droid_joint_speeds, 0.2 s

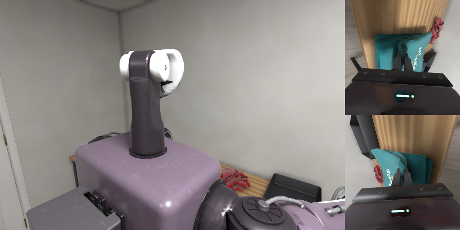R joints 86 35 -142 116 -2 -66 40, 464 -134 91, 74 2 -67, -67 -3 -74, 8. L joints 84 12 -131 108 -58 -66 100, 457 67 90, 74 3 -67, 67 3 74, 7. Torso joints 825. Base. Camera -179 -269 779, 74 63 -24, 65 -76 0

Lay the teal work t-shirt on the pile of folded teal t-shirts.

[-0.06, -0.09, -0.11, -0.06, 0.20, -0.04, -0.06, 0.93, -0.07, -0.05, -0.07, -0.06, 0.09, -0.05, -0.01, 0.96, 0.004, 0.000, 0.000, 0.00]
